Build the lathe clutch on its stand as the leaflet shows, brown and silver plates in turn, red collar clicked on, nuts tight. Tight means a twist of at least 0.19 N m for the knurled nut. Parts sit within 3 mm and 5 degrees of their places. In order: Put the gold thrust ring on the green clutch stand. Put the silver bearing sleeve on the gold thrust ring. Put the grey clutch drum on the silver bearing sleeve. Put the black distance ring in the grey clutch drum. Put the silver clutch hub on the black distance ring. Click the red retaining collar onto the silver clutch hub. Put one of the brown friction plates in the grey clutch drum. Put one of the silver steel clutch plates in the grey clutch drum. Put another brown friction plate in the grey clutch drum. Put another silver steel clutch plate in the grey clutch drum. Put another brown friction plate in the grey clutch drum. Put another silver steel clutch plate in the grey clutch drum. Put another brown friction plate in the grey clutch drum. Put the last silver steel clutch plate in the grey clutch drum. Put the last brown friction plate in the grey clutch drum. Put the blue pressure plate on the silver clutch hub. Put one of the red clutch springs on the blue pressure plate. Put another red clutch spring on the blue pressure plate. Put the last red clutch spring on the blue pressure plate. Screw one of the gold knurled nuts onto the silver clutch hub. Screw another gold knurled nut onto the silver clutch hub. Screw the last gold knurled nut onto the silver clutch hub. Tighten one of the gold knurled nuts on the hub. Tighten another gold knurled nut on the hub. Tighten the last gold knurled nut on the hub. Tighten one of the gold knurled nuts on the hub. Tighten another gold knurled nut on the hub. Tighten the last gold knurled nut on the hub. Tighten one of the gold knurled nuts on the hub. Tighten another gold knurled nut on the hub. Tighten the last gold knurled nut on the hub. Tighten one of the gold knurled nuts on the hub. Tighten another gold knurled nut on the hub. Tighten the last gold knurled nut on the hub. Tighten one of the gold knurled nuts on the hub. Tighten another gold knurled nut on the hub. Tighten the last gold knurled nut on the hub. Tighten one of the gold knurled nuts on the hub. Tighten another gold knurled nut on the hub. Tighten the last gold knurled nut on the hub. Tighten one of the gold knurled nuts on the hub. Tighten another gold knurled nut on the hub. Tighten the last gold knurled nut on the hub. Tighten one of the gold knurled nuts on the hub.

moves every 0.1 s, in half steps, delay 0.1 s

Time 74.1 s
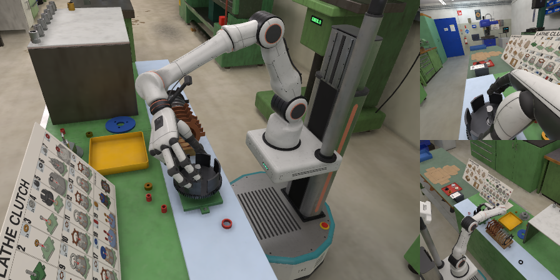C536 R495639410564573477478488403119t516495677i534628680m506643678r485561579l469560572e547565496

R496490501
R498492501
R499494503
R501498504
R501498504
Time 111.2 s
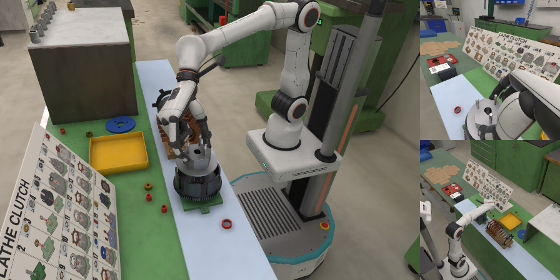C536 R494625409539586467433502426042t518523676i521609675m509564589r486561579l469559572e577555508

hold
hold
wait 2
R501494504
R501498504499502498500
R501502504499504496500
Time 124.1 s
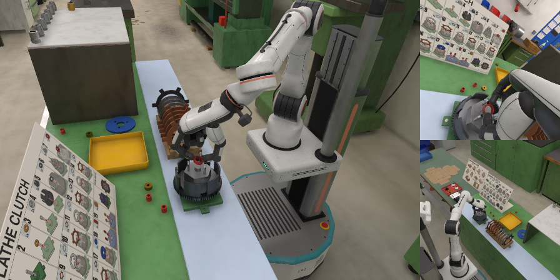C536 R495634409500600497401500516011t525542655i526586653m509564589r486561579l469559572e578556499

Ri500496501
R504520505502502495500
hold
hold
R503526509501498497500
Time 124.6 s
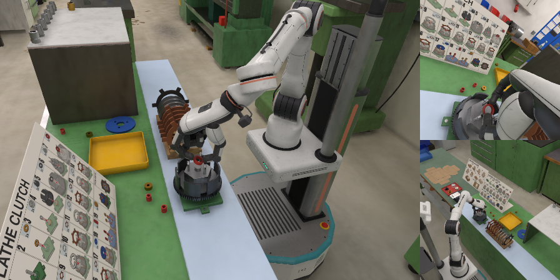C536 R495634409499600498401500517011t525542655i526586653m509564589r486561579l469559572e578556499

R503530509502496499500
R505534509501498497500
R505538509
R505538509
R507538508
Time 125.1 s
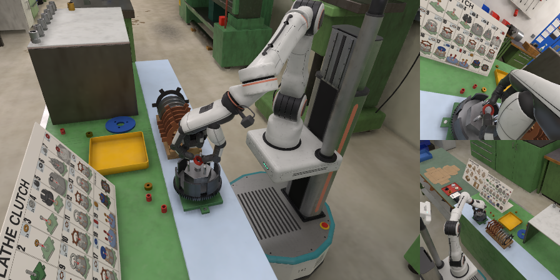C536 R494634409496600496401497514012t525541656i527584651m509564589r486561579l469559572e579556500

R505538507
hold
R506540506
R508538506
R511538507
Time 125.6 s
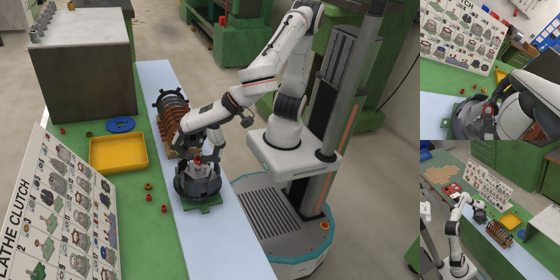C536 R494635409496600496401496515012t525541656i527584650m509564589r486561579l469559572e579556500

hold
R507540508
R505540509
hold
R506540504
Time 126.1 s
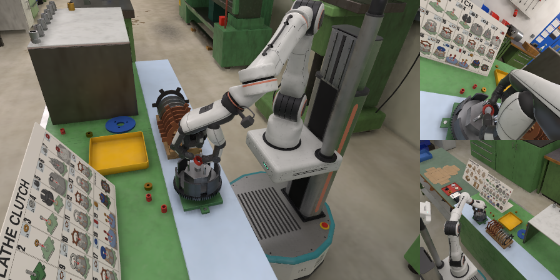C536 R494635409496600496401496515012t525541656i527584649m509564589r486561579l469559572e579556501

R506542506
R508544506
R508544506
R508546506
hold
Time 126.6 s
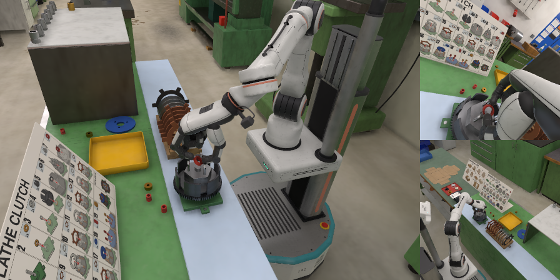C536 R494635409495600496401496515012t525541656i527584649m509564589r486561579l469559572e579556500

hold
R508540506
R508534506
R508522506
R508510506
R506502506504502492500
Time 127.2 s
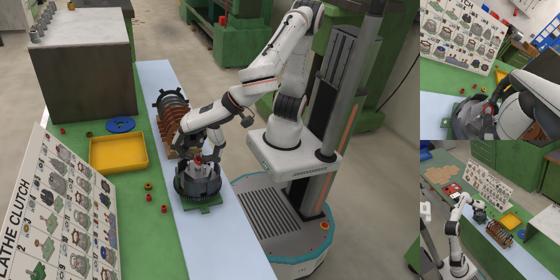C536 R494634409496600496401497515012t525541656i526584651m509564589r486561579l469559572e579556500

R501482502501504496500
R499478503501510496500t501505498i501494498
R501486502503514497500t501504499i501495498
R501492502503512497500
R501496502501508497500t500505498i501494497
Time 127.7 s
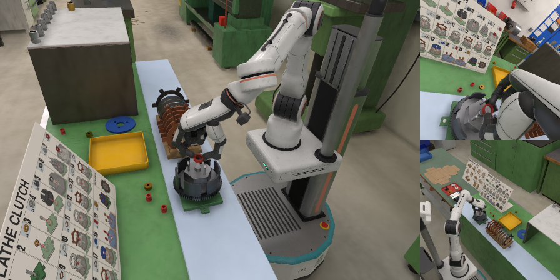C536 R495632410500600498402501522011t525543655i525586656m509564589r486561579l469559572e578556498

R499498503t500506497
R501498502500502500500i501494497
Rt500508497i501493497
R501500502
hold
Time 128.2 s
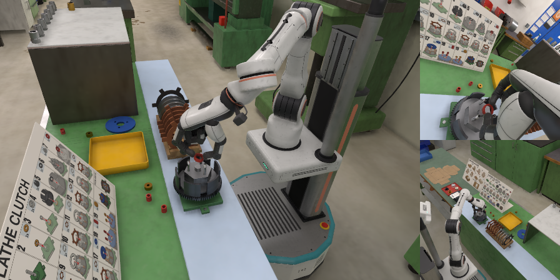C536 R495631410501600499403502526011t524543655i526586655m509564589r486561579l469559572e577557497

hold
hold
R499500504
hold
Rt501507498i501492496
hold
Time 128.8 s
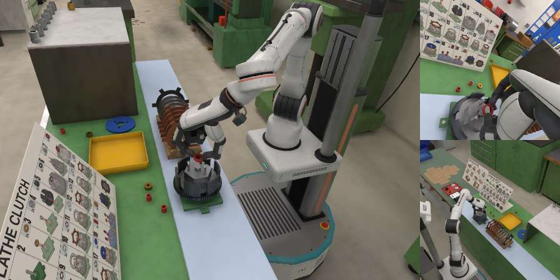C536 R495632410501600499403502526011t524543656i525586655m509564589r486561579l469559572e577557497

hold
R499498503497500497500
R499498503495500493500
R497496503491500486500
R495496504490500482500
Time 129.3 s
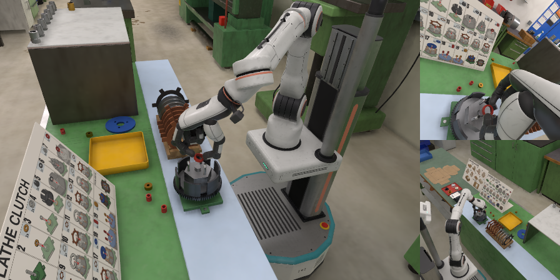C536 R495632410505600497404506526011t524542656i526584655m509564589r486561579l469559572e577557497

R493496505487500481500
R497496503487500481500
R497496503490500484500
R497496503494500489500
hold
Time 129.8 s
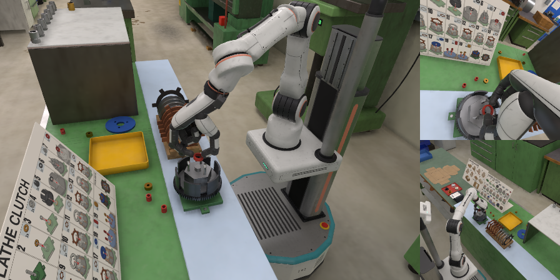C536 R495631409521597487406524524011t524542656i526584655m509564589r486561579l469559572e575557498

hold
hold
R501502502499500496500
R499504503499500492500
R499508503
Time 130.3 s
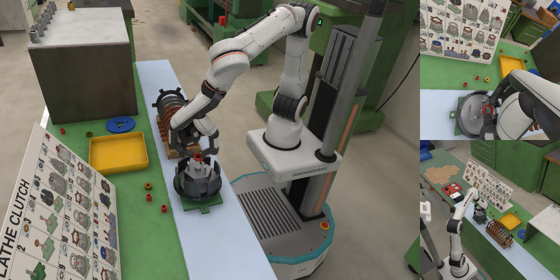C536 R495631409525596486407527524011t524542656i526584655m509564589r486561579l469559572e574557497

R499510503501500497500
R501512502
R501514502
R501516502
R501516504
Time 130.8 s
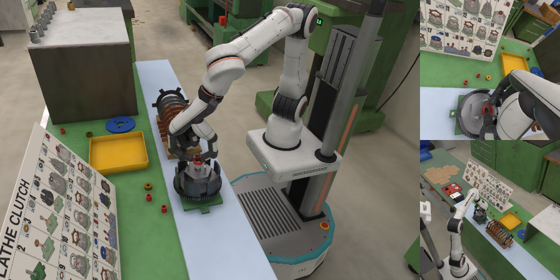C536 R495635409527595487408529524011t524542656i526584655m509564589r486561579l469559572e573557496

R501514504
R499510503i501495498
R499506503
R501504502
R501502502
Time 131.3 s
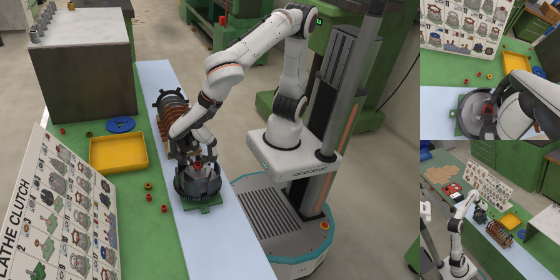C536 R495639409527595487408529524011t524542656i526585655m509564589r486561579l469559572e572557495

R499500503
R501500502
R502500499
R504500501
R504500505
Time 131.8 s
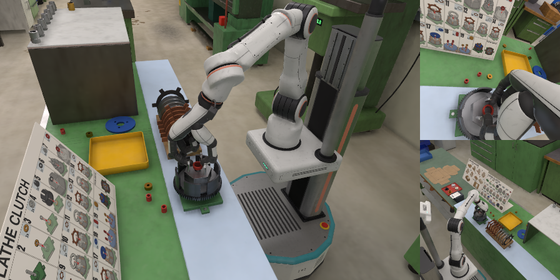C536 R495639409527596487408529524011t523542656i526585655m509564589r486561579l469559572e572557495

Rt502508497i501493497
R498500505
R496498501
R497498499
R500500500
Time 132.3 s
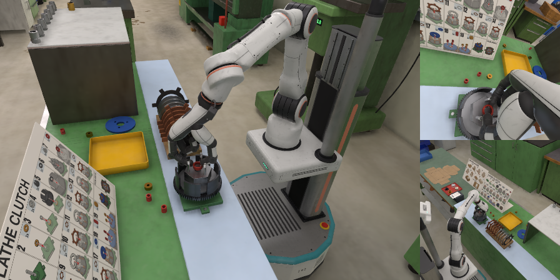C536 R495639409527595487408529524011t524542657i526584655m509564589r486561579l469559572e572557495

R501502502
R501502502
R501502502
hold
hold
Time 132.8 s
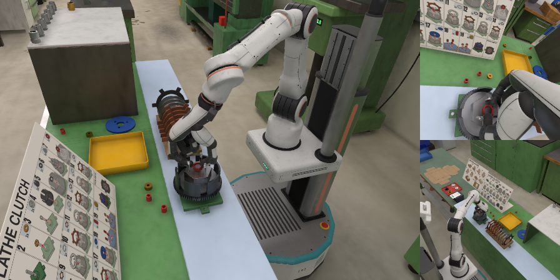C536 R495640409527595487408529524011t524542657i526584655m509564589r486561579l469559572e572557495

hold
Rt501504499i501497499
Rt499500500i500499500
Rt500499500i500501500
Rt500498500i499502500
Rt501497500i500503500
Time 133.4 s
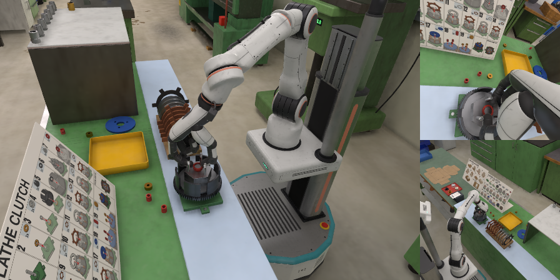C536 R494640409527595487407529524012t524541657i526585655m509564589r486561579l469559572e572557495

Rt500496500i499504500
Rt500497499i499506501m500498506r500498505l501498504
Rt500499499i499506501m500497510
Rt500501499m500497511r500498510l501497508
Rt500501499m500500509r500498507l500499505
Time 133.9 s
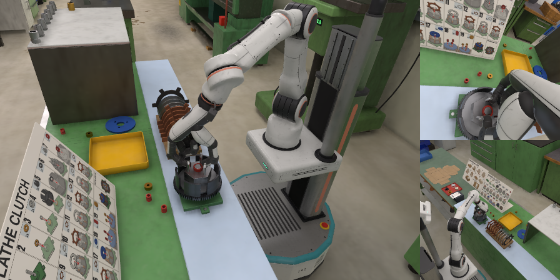C536 R495640409527595487408529524018t524538656i524592656m509561597r486559584l469557576e572557495

Rt500501499m500501506r500500505l500499503
Rt500501499r500500503l501500502
R503496501502500506500r500500503l501500502
R504492501505500513500l501500502
R506488500509498520500m500500501r500499502l500500503
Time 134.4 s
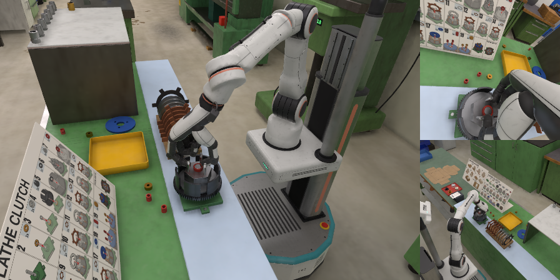C536 R495640409524596488407526525017t524539655i524593656m509562604r486558592l469556582e573557495

R506488500510498524500
R506490500510498524500r500500501
R506494500510498524500
R506498500508498516500
R503500501505500507500
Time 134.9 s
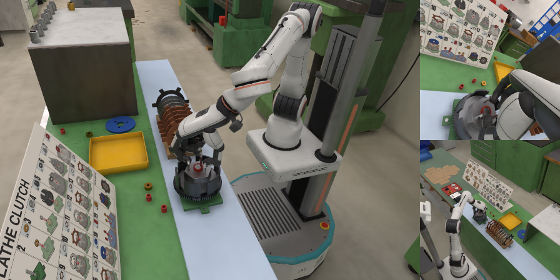C536 R495638409503600498403503524017t524539654i524594656m509562605r486557594l469556585e576557496

hold
hold
Rt500505500i500496500
hold
Ri500496500
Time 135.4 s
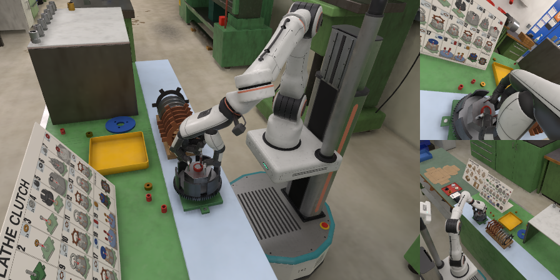C536 R495638409501600499403501525014t524542655i524592656m509562605r486557594l469556585e577557496

Rt500502500i500495500
Rt500502500
Rt500502500i501496500
Rt500503500
Rt500503500i500498500
Rt500503498i500495498m499500499r500500499l501500499
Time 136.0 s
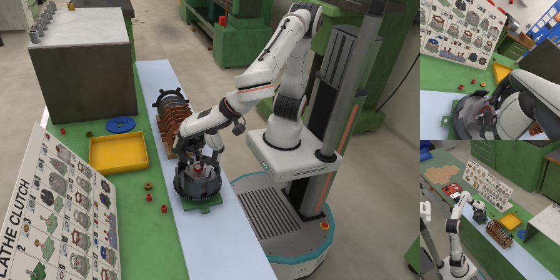C536 R495638409501600499403501525006t524546655i526586657m509562605r486557594l469556585e576557496

Rt501509496i502489495m500500496r500500496l501500496
R501504502t502513494i503486493m500499495r500500496l501501496
R501512502t500498502i499504502m500500502r500500501l500499502
R501518502i498511505m500500503l500500503
R501518504i498510505m500500503
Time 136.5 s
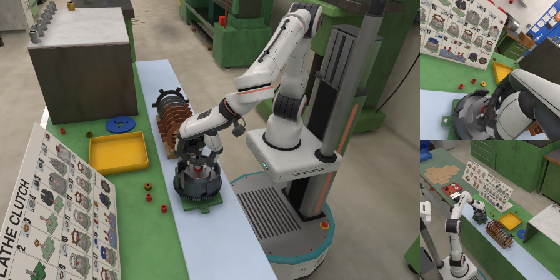C536 R495639409501600499403501525000t526556651i527576652m509561602r486557591l470556582e576557496

R501516504i498507504m500501501r500500501l500500501
R501522504i498507504
R501528504t499495503i498508505
R501532504i498508505
R501532504t499494505i498509506l501500500
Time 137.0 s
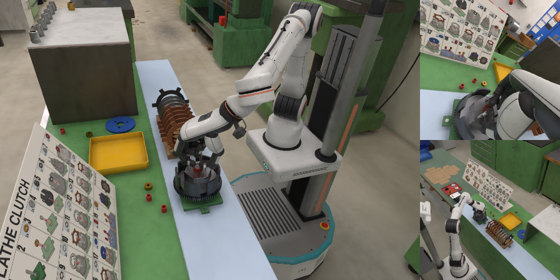C536 R495641409500600498403501524000t525552652i526582654m509562605r486557594l469556585e576557496

Rt500493506
Ri498509506m499499501
Rt500492507i498510507
Rt499491507i497510507
R502530506t500488508i497513507
R502524506t500487508i497514507
R502510506t500486508i497515507
R499494504t500485508i497515507
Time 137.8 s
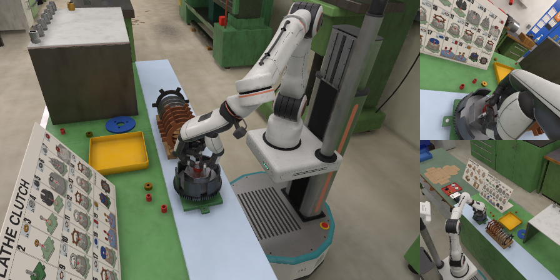C536 R495640409500600498403500524000t524552652i526583655m508561606r486557594l470556585e577557496

R499474504t499489505i498508504
R503450503i501493497
R503442501t500504497i502490495
R501456502t501508496i502491496
R499474503t501508496m500501500
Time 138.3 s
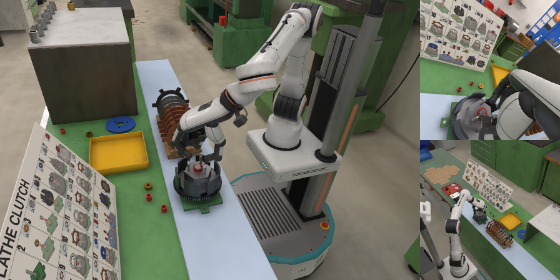C536 R495631409501600499403501525016t524539659i524591659m508561606r486557594l470556585e577557497

R499488503
hold
Ri500499499
hold
Rt499499501i499501502
Rt500491510i497514514
Rt499471521i496537522
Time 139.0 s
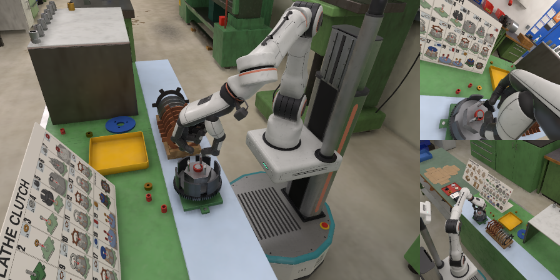C536 R495628409501600499403501525007t525547655i525587657m508562605r486557594l470556585e577556497

Rt501452519i496551515
Rt499455509i499541503
Rt497469500i501521498
Ri501508498
Rt498493498
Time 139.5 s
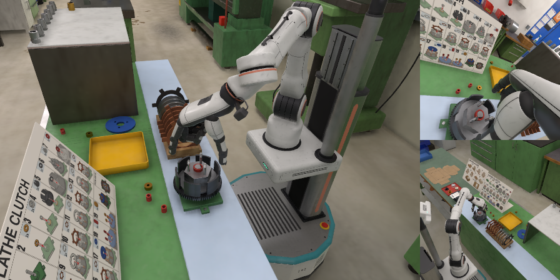C536 R495628409501600499403501525091t523491677i521645677m508562606r486557594l470556585e577556497

hold
hold
Rt500499500
hold
hold
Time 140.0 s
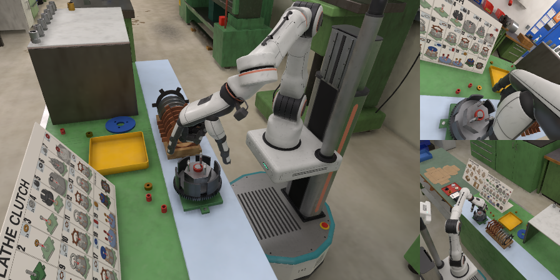C536 R495628409501600499403501525100t521484675i521648676m508562606r486557594l470556585e577556497

hold
hold
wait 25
R501486504t500501500i500495501
R501474504t500506502i500487502
R501466504t500512501i500483501
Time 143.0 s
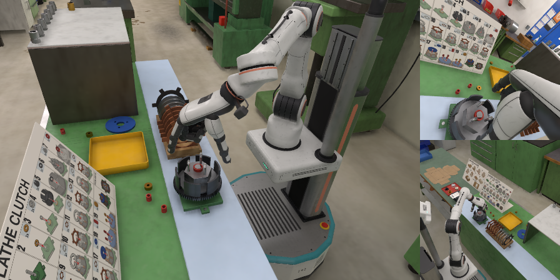C536 R495626409501600499403501525097t521485675i521644677m508562606r486557594l470556585e577556497

R501464502t500515501i500486501
R501466502t500512500i500488500
R501472502t500510500i500487500
R501484502t500512500i500488500
Rt500511500i500488500
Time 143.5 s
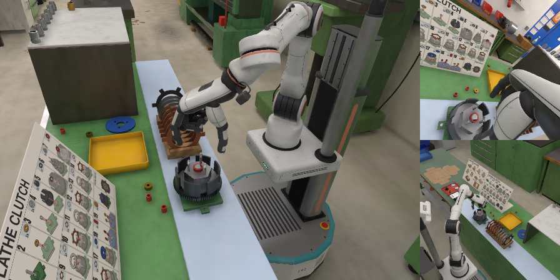C536 R495618409501600499403501525065t521504677i521620678m508562606r486557594l470556585e577556497

Rt500510500i500488500
Rt500510500i500488500
Rt500510500i500488500
Rt500510500i500488500
Rt500510500i500488500
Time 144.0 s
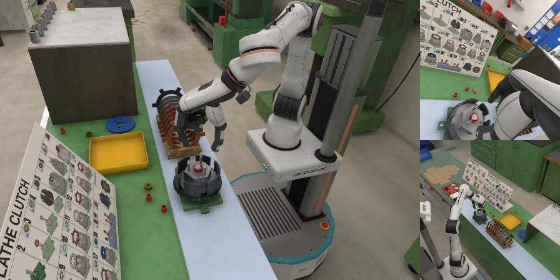C536 R495618409501600499403501525039t521522677i522601678m508562605r486557594l470556585e577556497

Rt500511500i500488500
Rt500511500i500488500 B500502500
Rt500512500i500494500 B500509500
R501498502t500512500i500495500 B500519500
Rt500512500i500498500 B500529500
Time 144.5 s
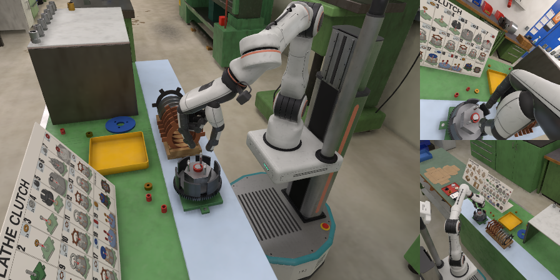C536 R496618407501600499403502525013t521539677i522586678m508562606r486557594l470556585e578556496

Rt500503499i501494499m500500499 B501537500
Rt501512496i502485495m500500496r500501497l500500497 B501545499
Rt500501500i500500499m501500500r499500500l500499500 B501551499
Rt501508498i501497498m500500499r500500499l500500499 B501558500
Rt501513497i501492497m500500496r500500496l501501497 B501563500
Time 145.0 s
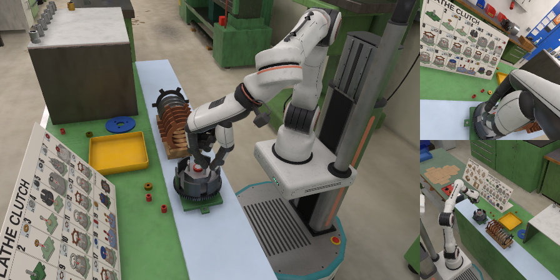C536 R503618384501600499403502525000t522550675i523577676m509562604r486557593l470555584e584556475

Rt502518494i503485494r500500496l501501496 B500565499
Rt501512496i502489496m500500495r500500496l501501496 B500566499
Rt499492502i498510503m500499505r500500503l500500503 B501566500
Ri498511504m500499505r500500503l500498504 B501565500
Ri498510503 B501564499
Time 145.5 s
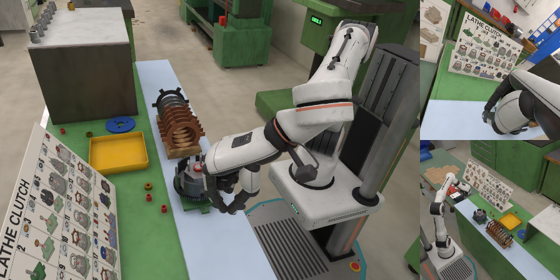C536 R513618350501600499403501525000t522554675i523577676m509561602r486557590l470556582e594556441

Rm500501502r500500502l500500502 B501558499
Rt500499501 B501553500
R499498504 B501547500
Rl501500500 B500539500
B500529500
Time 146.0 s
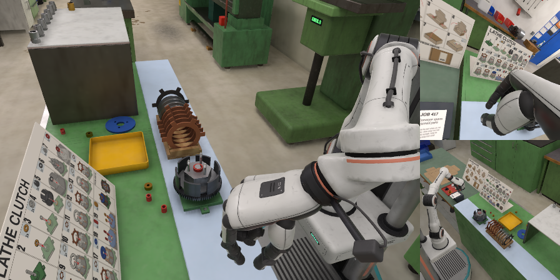C536 R521618321501600499403501525003t521549677i522584678m509562605r486557593l469555585e603556411

B500520500
B500511500
hold
hold
hold
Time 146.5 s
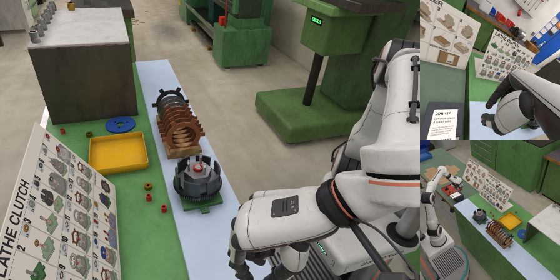C536 R524618314501600499403501525003t521549677i522584678m509562605r486557593l470555584e606556401

hold
R498498518498502501500
R491496541497504499500
R484492571495508498500
R480494596493512498500
